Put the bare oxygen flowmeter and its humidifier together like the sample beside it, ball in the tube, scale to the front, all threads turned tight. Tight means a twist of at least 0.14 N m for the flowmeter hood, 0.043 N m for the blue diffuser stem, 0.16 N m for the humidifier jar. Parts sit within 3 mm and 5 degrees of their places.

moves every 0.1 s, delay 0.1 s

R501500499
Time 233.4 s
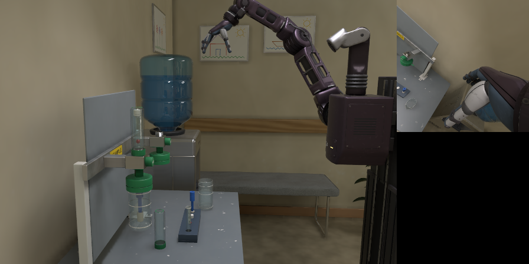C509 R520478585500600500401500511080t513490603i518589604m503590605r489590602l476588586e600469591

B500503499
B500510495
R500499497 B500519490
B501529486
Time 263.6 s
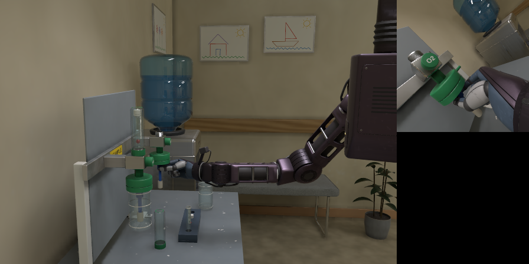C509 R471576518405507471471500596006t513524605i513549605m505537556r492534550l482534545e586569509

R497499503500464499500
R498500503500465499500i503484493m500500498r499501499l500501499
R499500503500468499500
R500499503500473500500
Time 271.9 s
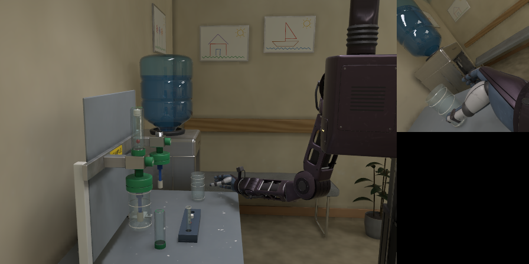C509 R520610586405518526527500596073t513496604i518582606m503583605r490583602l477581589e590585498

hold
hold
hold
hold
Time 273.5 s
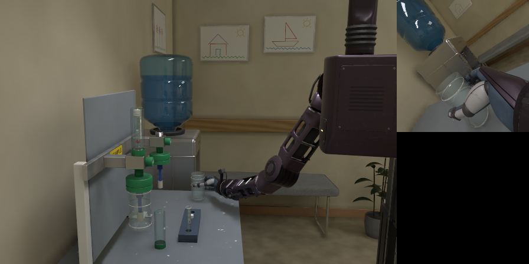C509 R503613590405517527527500596058t513504605i518577606m503574605r490574602l477571592e567577505

Rt500504500i500497500m500495500r500495500l500496500
Rt500499500i500497500m500500499r500495500l500495500
Ri500497500m500501500r500501500
Ri500497500r500501500l500496500
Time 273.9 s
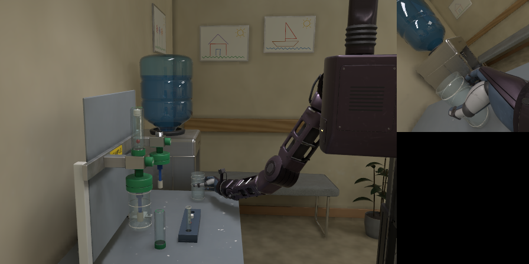C509 R503614590405517527527500596056t513504604i517573606m503572605r490570602l477566592e567577505

Ri500497499l499500500
R500498499i500497500l500501500
R500493499i500495500
R499487498500499500500i500499500l500502500
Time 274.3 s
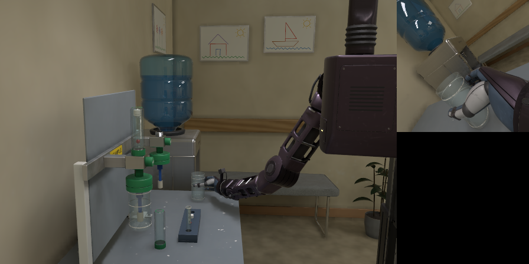C509 R503613590405517527527500596055t513504604i517570606m503573605r490571602l477566592e568577505

R494481493501493500500t500509500i500496500m500498500r500499500l500501500
R488479486501486500500t501517499i500494499m500496499r500498500
R481482477500478500500t501520498i500490499m500495499l500499500
R477487470500474500500t502518499i500489499r500497500
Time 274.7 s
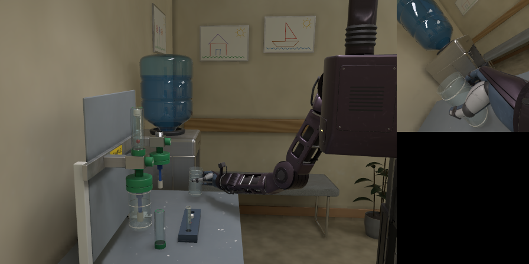C509 R498605585402517511511500599051t513507604i517570605m503571605r490571602l477567592e580580509

R475492466500472500500t501519498i500487498m500494499
R473494462500472500500e513489534
R473497457500474500500i500487499l500499500
R473500452500477500500t501519498r500497500
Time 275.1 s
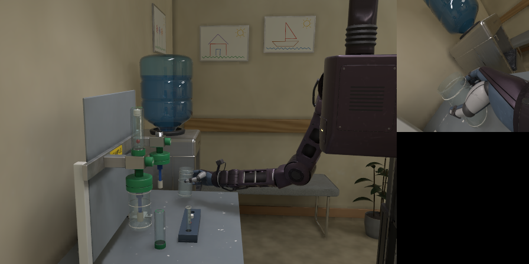C509 R488604570405517475475500597050t513507604i518569605m503571605r489570602l477567592e586577520

R475503447500482500500
R476507444500486500500
R479510443500489500500
R481510442500489500500
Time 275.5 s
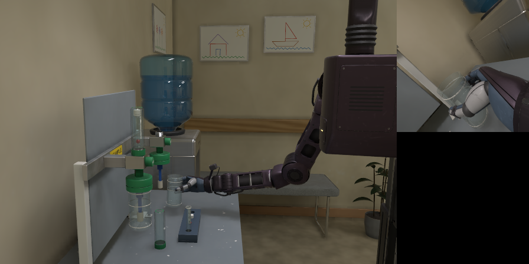C509 R478606548412517456455500590050t513507605i518569605m503571605r489570602l477566592e582578516

R485507447500486500500
R487503453501481500500e488496502
R488501460501477500500e483490512
R491500466500476500500
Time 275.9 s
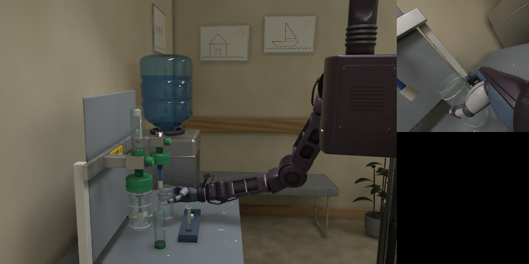C509 R472609528425517437436500577050t513507605i518569605m503571605r489570602l477566592e577577515

R494496470500483500500
R497492474500494500500
R499487483501509500500
R502482492500521500500
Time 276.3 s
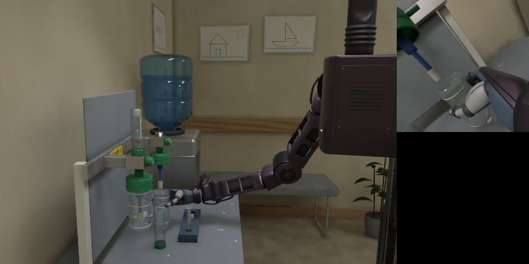C509 R470606518431518429428500570050t513507605i518569605m503571605r489570602l477566592e577577515

R504479497500527500500
R504479496500529501500
R503479496500529501500e510510476
R502478496500528500500e502508474
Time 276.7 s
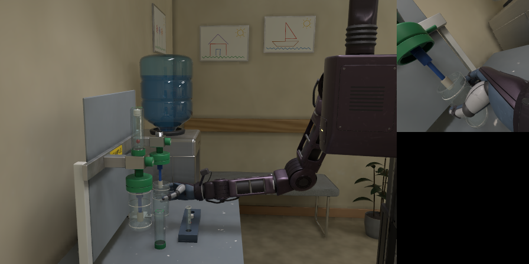C509 R471598518410517460459499591050t513507605i518569605m503571605r489570602l477566592e585582509

R501472497500523500500e498503488
R500466498500517500500e494498502
R500470499500510500500e495497508
R500479499
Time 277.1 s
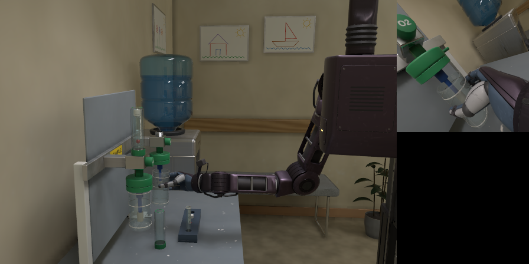C509 R471587518403518483483500598050t513507605i518569605m503571605r489570602l477566592e584582507

R500488499
hold
hold
hold
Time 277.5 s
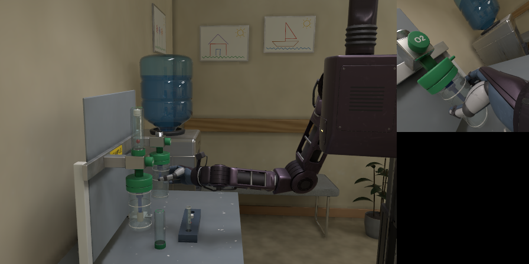C509 R471584518403518484483500599050t513507605i518569605m503571605r489570602l477566592e583582508

hold
R500499498501501498500
R499498497501501497500
R499496497501500496500
R499496498501500497500
R500495499501500498500
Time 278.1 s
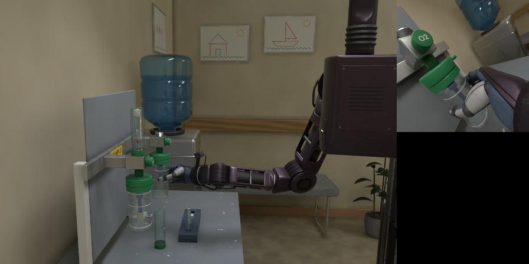C509 R471583518404522485484499599050t513507605i518569605m503571605r489570602l477566592e582581509

R500495499
R500495499
R500496499
hold
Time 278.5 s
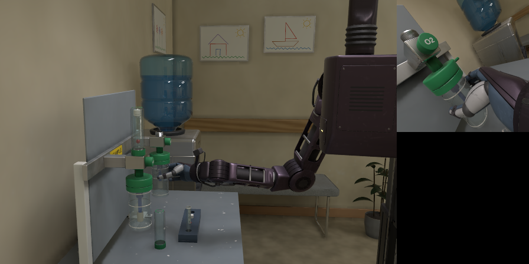C509 R471582518404523485484499599050t513507605i518569605m503571605r489570602l477566592e582581510

R500498499
hold
hold
R500498499500495500500t500518498i499488498m501496500r501497500l500499500
R500498500500488500500
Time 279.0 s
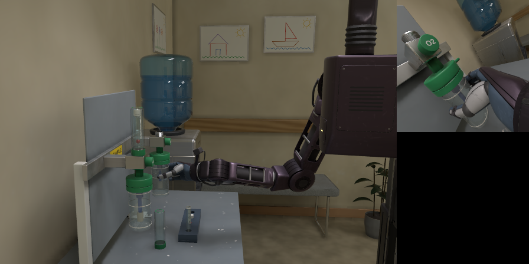C509 R470581518404523483482499598050t513507604i517569605m503571605r489570602l477566592e582581511

R499498501501475501500t500517498i500489498
R498498501501463501500i500489499m500496500e504462572
R497498502500457501500e494445580
R497498504500455500500t501516499
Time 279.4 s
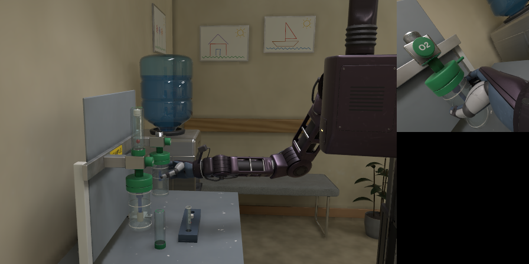C509 R470581517420522445443498582050t512507604i516569605m503570605r490570602l476566592e584568534

R496498504501455499500e475456536
R496498503501456499500
R496500502501459498500e456487489
R497502502501465499500e448492476
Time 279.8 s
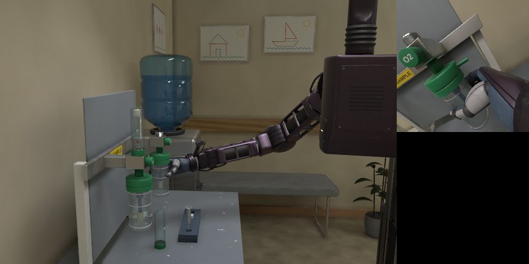C509 R470581517464523409407498536050t512506604i516568605m503570606r490569602l477565592e571556541

R498504501500475500500t502518499i501491499m500498500l500499500
R500504500500486500500
R501504500500494500500
R501503500501498499500
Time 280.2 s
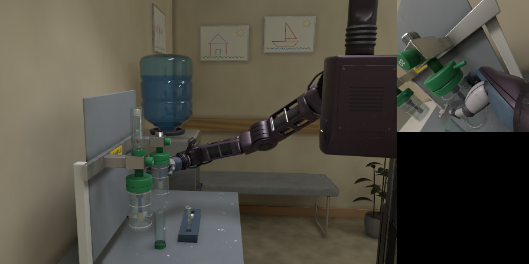C509 R470581517487522403401498513050t514507605i518569605m504570606r490570602l477565592e558553535

hold
hold
R501503502493503500500t500512499i500492499r499498500
R501503503487507500500t500504500i500497500m500499500r500499500
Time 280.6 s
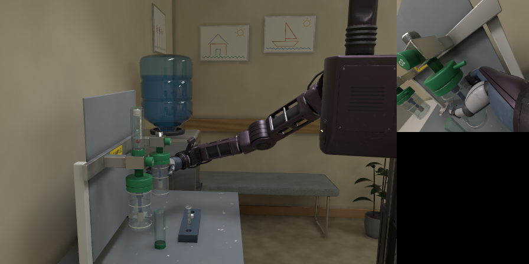C509 R470581518487520403401498513051t514506605i518569605m504571606r490570602l477565592e557553534

R502504503488514500500t500499500i500501500m500501500r500501500l500501500
R504503504494521500500t500497500i500503500m500504500r500503500l500503500e543528505
R506501504497525500500t500497500i500505500m500506500r500506500l500506500
R510500503498531500500t499495500i500509500m500507500r500508500l500514498
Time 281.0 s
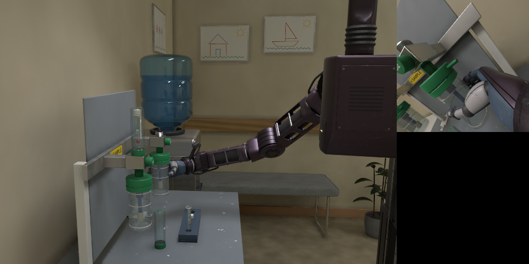C509 R471582520464509407407500537058t514502605i518572605m504574606r490573603l477568592e570562535

R515499502498539501500i500507500m500505499
R521499497499540501500t499499500i500504500r499504500
R523498489499535502500
R512499484499524501500
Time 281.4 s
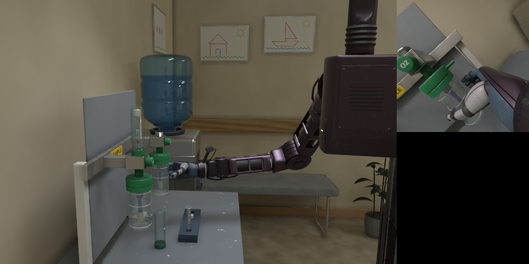C509 R476582520424508436436500577067t513499605i518579605m504579605r490579603l477580590e590572531

R492500485
R477502486
R472503484
R474502486i500498500
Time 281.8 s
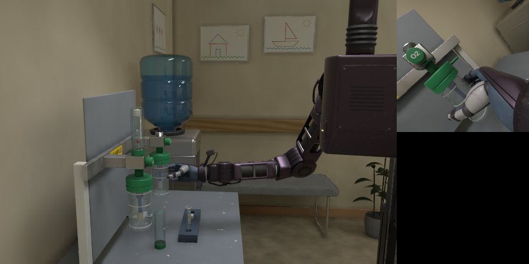C509 R471582515417507444444501583067t513500605i518580605m504580605r489580603l477580590e586575525

R477500494
R485500504500500500500
R495500511l500499501
R507499516i500501500
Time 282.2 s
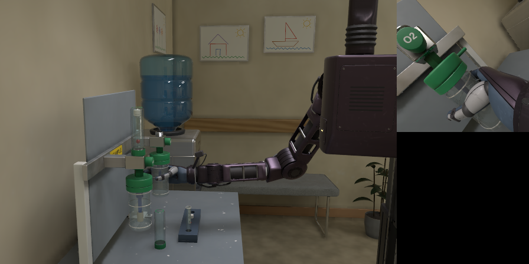C509 R465582515418507444443500582069t513497604i518578605m504579605r489580603l477580590e580575523

R516498519
R520498521t500505501
R520498523t500507501
R520498516t500509501
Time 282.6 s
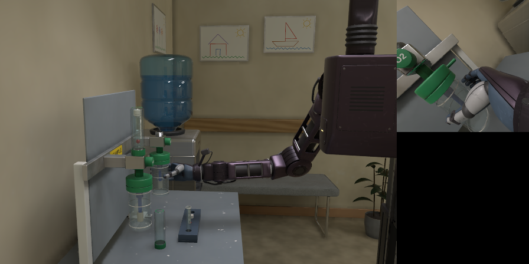C509 R472582522418507444444501583072t512494604i518579605m504579605r489580603l477578590e587573528

R520498502t500511501
R517499487t501509501e518505497
R511499479t500501500e511506492
R499500479t500497500e499506490
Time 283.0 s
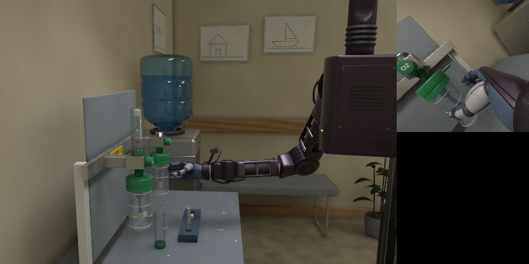C509 R478582521417507444444501583062t513504605i518579605m504579605r489580603l477579590e593574528

R485501484t500496500e485503491
R476502487
R474502485
R475502487i500498501
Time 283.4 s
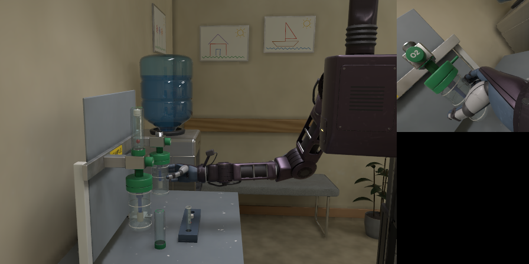C509 R471582515417507444444501583067t513500605i518580605m504580605r489580603l477579590e586575524

R477501495
R485500503i500499500l499500500
R495499511
R507499516
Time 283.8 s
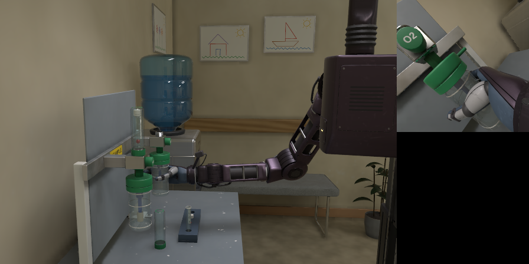C509 R465582515418507444443500582068t513498604i518578605m504579605r489580603l477579590e580575522

R516498519
R520498521t500505501
R520497524t500506501
R520497516t501508501
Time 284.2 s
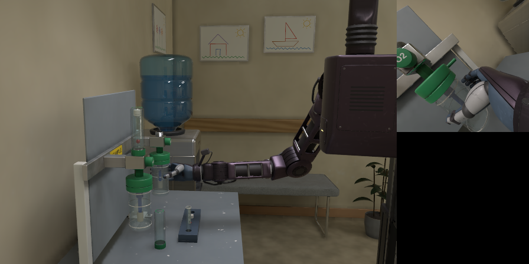C509 R472582523418507444444500583072t512494604i518578605m504579605r489580603l477579590e587574527

R520498501t501510501
R517499487t501508501
R511500480t500501500
R499500480t500498500
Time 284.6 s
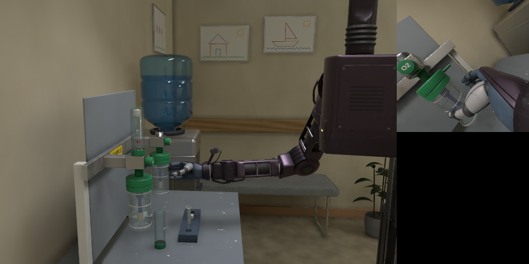C509 R478581520417507444444501583062t513504605i518578605m504579605r489580603l477579590e593574529

R485501484t500497500
R476501487
R474502484
R475502487t500499500
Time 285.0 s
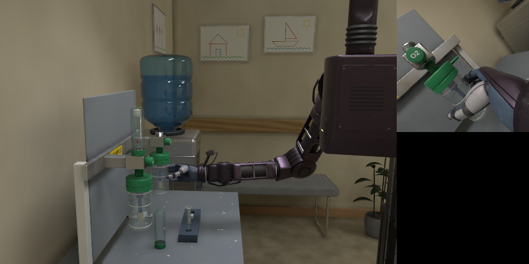C509 R471582515417507444444500583066t513501605i518579605m504580605r489580603l477579590e586575525

R478501495
R485500504
R494499511
R507499516
